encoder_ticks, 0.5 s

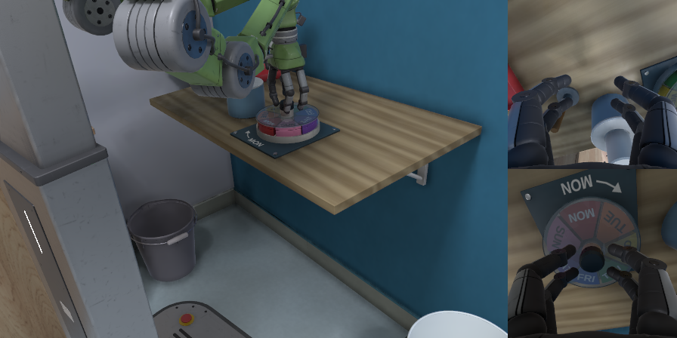R joints -20 -20 65 66 122 145 74, 443 -69 78, 0 0 -100, 39 92 0, 42, tips 19 -29 147, 18 29 147, -18 29 146, -18 -29 147. L joints -10 17 59 25 136 125 -158, 600 104 100, 0 0 -100, -57 -82 0, 57, tips 19 37 146, 18 -37 147, -18 -37 147, -18 36 147. Torso joints 737. Base. Camera -315 -739 463, 59 64 -49, 70 -71 -9
1826,1818,2790,2804,3437,3700,2893,42,19,-29,147,18,29,147,-18,29,146,-18,-29,147,1932,2238,2716,2328,3601,3466,252,57,19,37,146,18,-37,147,-18,-37,147,-18,36,147,737,0,0,2048

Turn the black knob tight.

1816,1815,2874,2682,3500,3622,2301,15,19,-18,147,18,18,147,-18,19,146,-18,-19,147,1932,2238,2717,2328,3601,3466,252,57,19,36,146,18,-37,147,-18,-37,147,-18,36,147,737,0,0,2048
